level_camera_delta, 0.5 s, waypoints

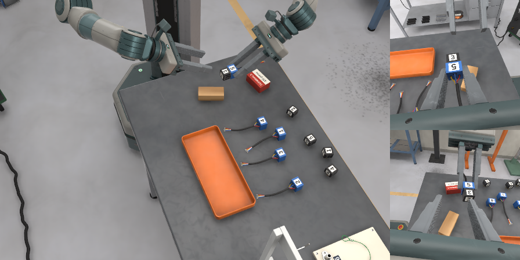R 26 980 887, 78 56 27, 31 3 -95, 55. L 127 1020 886, -74 61 -30, -40 -3 92, 31. Camera 1181, 0 84 54, 100 0 0

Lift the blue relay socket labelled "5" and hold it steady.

R524518507500500501500 L499502534502509495490
